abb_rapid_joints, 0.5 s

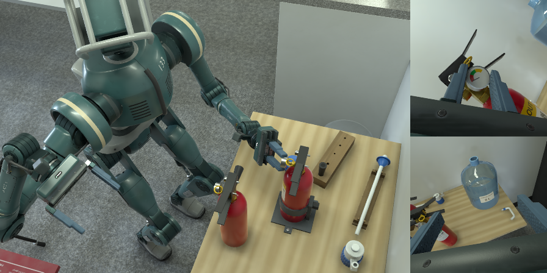R joints 0 72 66 136 90 -93 -152, 335 -381 487, 89 10 -44, 10 -99 -2, 110. L joints 7 13 -23 111 -145 0 -89, 531 73 278, 82 -43 38, 16 -47 -87, 32. Torso joints 347. Base. Camera 860 -541 1321, -43 43 -80, 78 62 -9
T_ROB_R: MoveAbsJ [-0.4,71.7,66.2,135.9,90.3,-93.4,-152.2], vmax, fine, tool0;
T_ROB_R: g_MoveTo 110.0;
T_ROB_L: MoveAbsJ [7.1,12.7,-22.6,111.4,-145.1,0.2,-89.2], vmax, fine, tool0;
T_ROB_L: g_MoveTo 32.4;
Set_torso [347.4];
Set_base [0.0,0.0,0.0];

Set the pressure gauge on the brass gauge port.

T_ROB_R: MoveAbsJ [-0.5,71.8,65.9,135.8,90.2,-93.2,-152.2], vmax, fine, tool0;
T_ROB_L: MoveAbsJ [8.4,10.6,-17.3,115.1,-143.0,18.3,-99.3], vmax, fine, tool0;
T_ROB_L: g_MoveTo 0.1;
